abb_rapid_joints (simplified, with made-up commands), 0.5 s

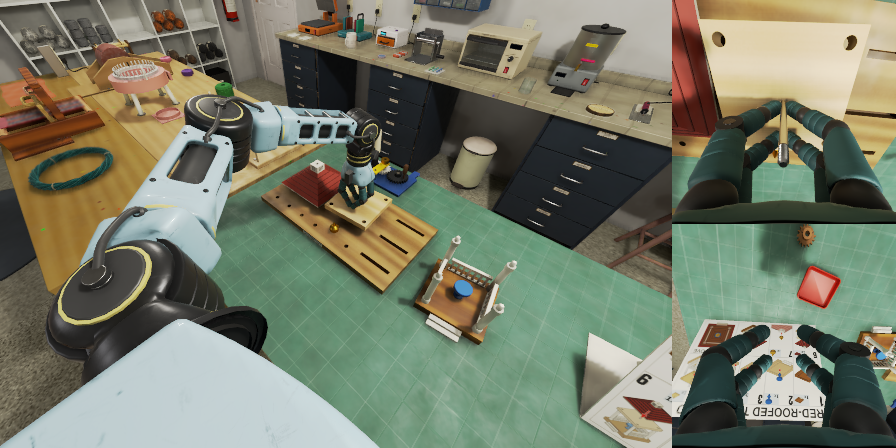R joints 146 80 -121 112 -72 109 114, 379 -368 320, 0 0 -100, -17 99 0, 26, tips 19 -22 131, 19 21 131, -19 22 131, -19 -21 131. L joints 96 53 -114 70 -80 74 -70, 549 389 89, 0 0 -100, 9 -100 0, 1, tips 18 8 132, 19 -9 132, -19 -6 130, -19 5 130. Torso joints 752. Base. Camera 112 54 591, 49 46 -74, 68 -73 0
T_ROB_R: MoveAbsJ [146.2,79.6,-120.9,112.3,-71.6,109.0,113.6], v10, fine, tool0;
T_ROB_R: g_MoveTo 26.3;
T_ROB_R: Set_thumb [18.7,-21.5,131.4];
T_ROB_R: Set_index [18.6,21.0,130.6];
T_ROB_R: Set_middle [-18.6,21.5,131.3];
T_ROB_R: Set_ring [-18.6,-21.1,130.9];
T_ROB_L: MoveAbsJ [96.4,53.1,-113.5,70.4,-79.8,73.9,-69.6], v10, fine, tool0;
T_ROB_L: g_MoveTo 0.7;
T_ROB_L: Set_thumb [18.2,7.8,131.6];
T_ROB_L: Set_index [18.6,-9.1,132.0];
T_ROB_L: Set_middle [-18.6,-6.4,130.1];
T_ROB_L: Set_ring [-18.6,5.4,130.3];
Set_torso [751.9];
Set_base [0.0,0.0,0.0];

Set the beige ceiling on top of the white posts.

T_ROB_R: MoveAbsJ [146.3,79.8,-120.9,112.4,-71.7,109.1,113.6], v10, fine, tool0;
T_ROB_R: g_MoveTo 26.0;
T_ROB_R: Set_index [18.6,20.7,130.5];
T_ROB_R: Set_middle [-18.6,21.4,131.4];
T_ROB_R: Set_ring [-18.6,-21.4,130.9];
T_ROB_L: MoveAbsJ [101.9,54.2,-111.8,74.7,-80.0,80.0,-66.4], v80, fine, tool0;
T_ROB_L: g_MoveTo 0.0;
T_ROB_L: Set_thumb [18.2,-0.9,128.0];
T_ROB_L: Set_index [18.6,4.3,126.5];
T_ROB_L: Set_middle [-18.6,1.7,126.3];
T_ROB_L: Set_ring [-18.6,-3.1,126.5];
Set_base [0.1,0.0,0.0];
